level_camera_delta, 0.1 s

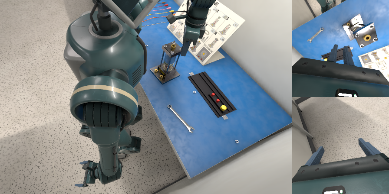R -315 1090 123, -82 57 0, 1 0 100, 110. L 195 419 511, 1 100 -1, 20 0 98, 19. Base. Camera 1568, 7 84 55, 100 -9 0

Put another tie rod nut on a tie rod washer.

R500500500 L501505496500497500500 B500500500
